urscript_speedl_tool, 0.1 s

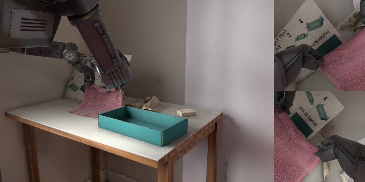R -99 226 1151, 5 99 9, 43 -10 90, 0, tips 15 40 101, 18 52 106, 5 52 106, -11 44 102, -23 46 92. L -248 218 1252, 2 100 5, -52 5 -85, 0, tips 19 -41 101, 19 -52 106, 7 -46 105, -10 -42 103, -23 -44 92. Base. Camera 1082, 0 20 98, 100 1 0

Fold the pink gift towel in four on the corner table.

speedl(in_tool([0.001, -0.007, 0.073, 0.00, 0.00, 0.00]), a=5) # right
rq_move(255) # right
set_thumb([0.000, 0.000, 0.000]) # right
set_index([0.000, 0.000, 0.000]) # right
set_middle([0.000, 0.000, 0.000]) # right
set_ring([0.000, 0.000, 0.000]) # right
set_little([0.000, 0.000, 0.000]) # right
speedl(in_tool([-0.007, -0.009, 0.068, 0.00, 0.00, 0.00]), a=5) # left
rq_move(255) # left
set_thumb([0.000, 0.000, 0.000]) # left
set_index([0.000, 0.000, 0.000]) # left
set_middle([0.000, 0.000, 0.000]) # left
set_ring([0.000, 0.000, 0.000]) # left
set_little([0.000, 0.000, 0.000]) # left
set_base([0.000, 0.000, 0.00])
